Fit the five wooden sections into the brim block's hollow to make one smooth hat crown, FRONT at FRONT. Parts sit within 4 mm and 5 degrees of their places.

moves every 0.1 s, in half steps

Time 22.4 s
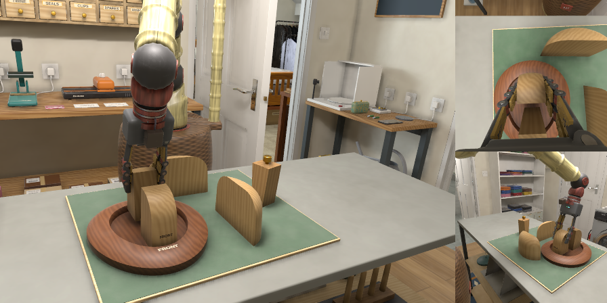C519 R456586441483594529586500550050e456473515

R499508503
R498506501
R496502502
hold
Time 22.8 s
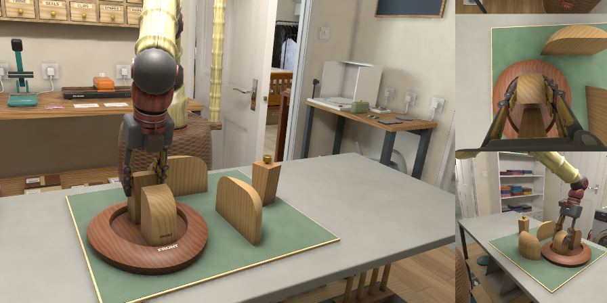C519 R456587441483594529586499551050e456474515

hold
R499498503500500500510
hold
hold
hold
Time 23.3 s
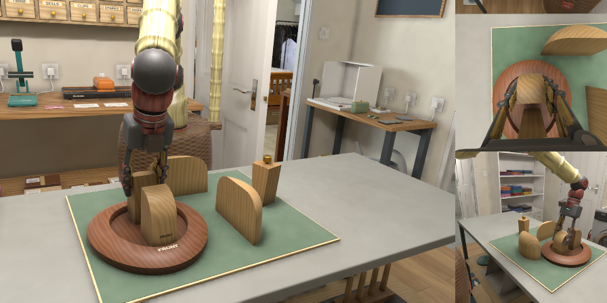C519 R456588441483594529586500551053e456474515

hold
hold
R496482502500500500511
R496454502
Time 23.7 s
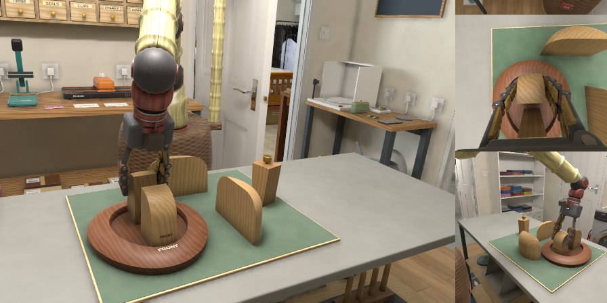C519 R456586441483594530586499551067e456474515

R500424509500494500500
R505408522500482500500
R512422544500462500500
R518454563500444500500
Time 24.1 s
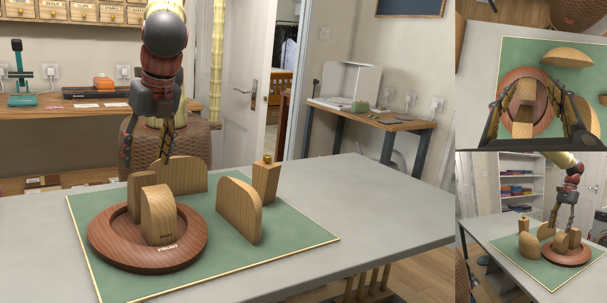C519 R458570447478594526576499565072e457465523

R523484576500430500500
R525496580499426498500
R524498578499426498500
R524496578499428498500
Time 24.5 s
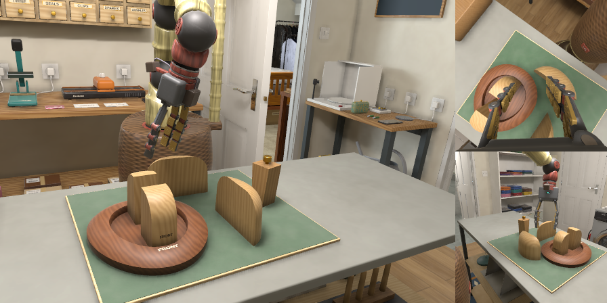C519 R463570462469595511533500594072e460454541

R524496578502428499500
R524496578502426499500
R524498578501428497500
R523500576501430497500
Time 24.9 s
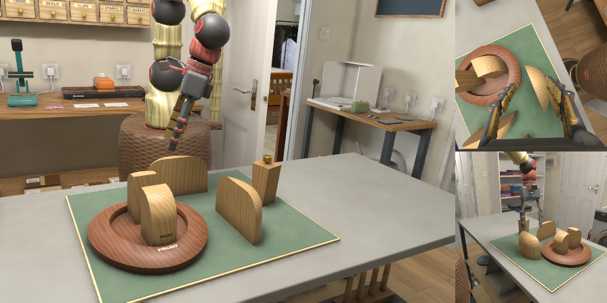C519 R469570478469595495481499598072e459446560

R519506565501440497500
R516516546502458499500
R508518528502476499500
R504512512502488499500
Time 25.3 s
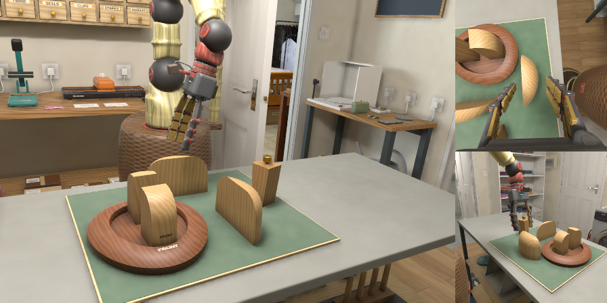C519 R472573486471595487455499589072e457443570

R500502504
hold
R496496505
hold
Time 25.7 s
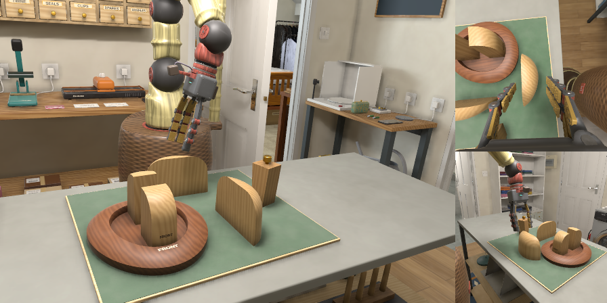C519 R472574487472595487454499589072e457443571

hold
hold
R492522498
R484548495
R476572490
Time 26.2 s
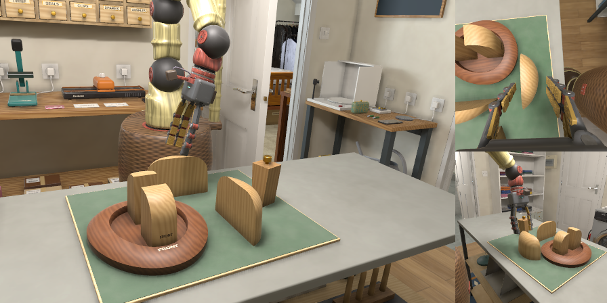C519 R471579486472595487455498589072e458444568

R476578488500498500488
R477568492
R484548495
R491520500
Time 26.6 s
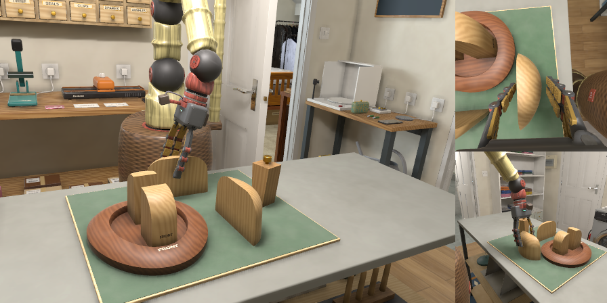C519 R467593484472595488454498589070e460449559

R495504503
hold
R498498501499500498480
hold
